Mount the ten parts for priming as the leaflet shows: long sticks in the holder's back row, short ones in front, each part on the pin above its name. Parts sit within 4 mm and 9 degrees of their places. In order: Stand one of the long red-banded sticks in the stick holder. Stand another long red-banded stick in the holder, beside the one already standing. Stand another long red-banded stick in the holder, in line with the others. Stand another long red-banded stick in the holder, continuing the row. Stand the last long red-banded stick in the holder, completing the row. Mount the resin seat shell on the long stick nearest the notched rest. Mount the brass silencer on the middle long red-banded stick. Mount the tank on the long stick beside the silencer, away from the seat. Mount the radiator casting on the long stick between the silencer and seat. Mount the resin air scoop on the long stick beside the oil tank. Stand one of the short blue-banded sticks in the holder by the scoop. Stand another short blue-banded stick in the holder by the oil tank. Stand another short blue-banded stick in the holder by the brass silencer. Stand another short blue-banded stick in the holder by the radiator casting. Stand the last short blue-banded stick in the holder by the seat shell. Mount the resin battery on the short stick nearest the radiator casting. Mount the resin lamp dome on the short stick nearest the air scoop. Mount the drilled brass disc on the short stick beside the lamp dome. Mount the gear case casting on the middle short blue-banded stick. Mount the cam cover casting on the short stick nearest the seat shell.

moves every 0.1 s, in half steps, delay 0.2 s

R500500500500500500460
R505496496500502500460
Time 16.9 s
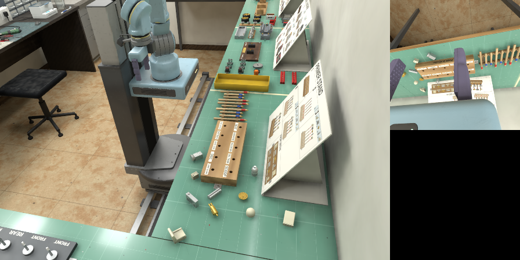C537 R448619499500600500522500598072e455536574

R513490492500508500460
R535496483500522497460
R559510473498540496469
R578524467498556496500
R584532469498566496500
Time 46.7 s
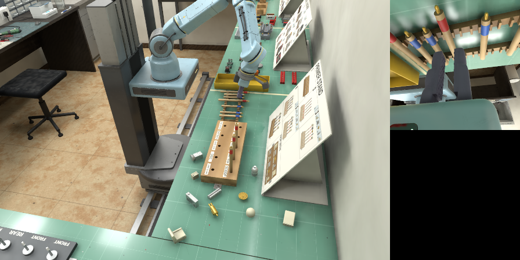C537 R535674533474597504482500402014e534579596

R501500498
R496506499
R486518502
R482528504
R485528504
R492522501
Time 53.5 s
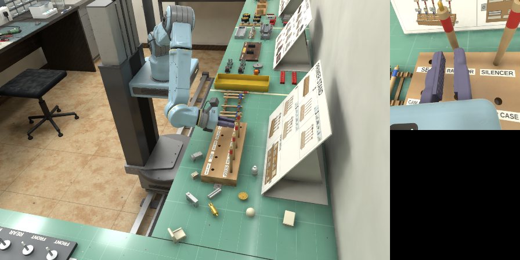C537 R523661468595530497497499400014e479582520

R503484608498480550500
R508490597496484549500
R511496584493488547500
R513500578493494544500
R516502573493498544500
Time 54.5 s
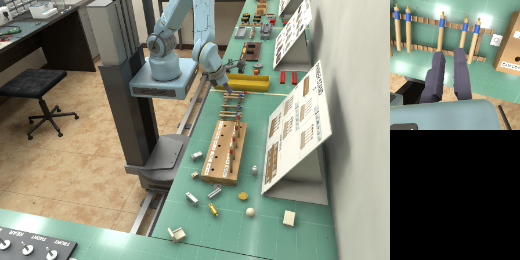C537 R525656515543590507517500401014e499552568

R524518559497516538500e566526590
R528522564496518539500
R532530572500522542500
R535536577501526543500
R536544573502524538500
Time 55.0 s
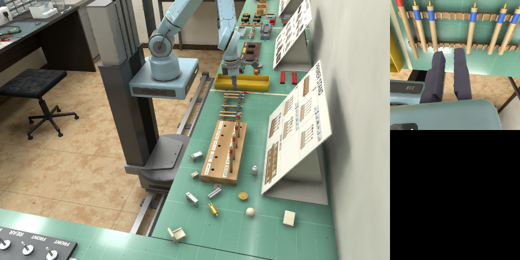C537 R532660532508600500505500400014e514557593

R529546563502522531500
R512542541502516521500
R498532520502508511500
R494518505
hold
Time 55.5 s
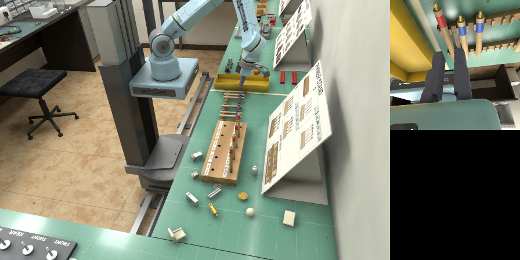C537 R539671550476597503484499401014e531575612

hold
hold
R490512503
R482524504
R483528503
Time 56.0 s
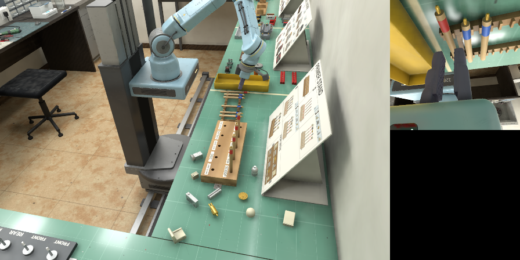C537 R539674550475597504483500401014e532577612

R487526501
R492520501
R496512502
R500506500
hold
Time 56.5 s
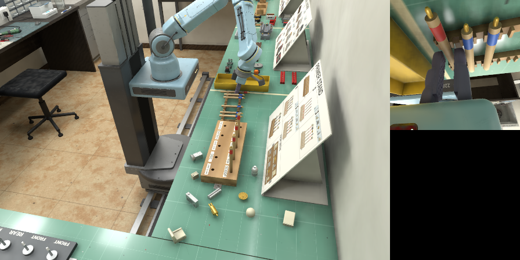C537 R535681551475597504483500401014e534580611

hold
hold
R502500501500502500486
R500500503
R500500503500500500500
hold
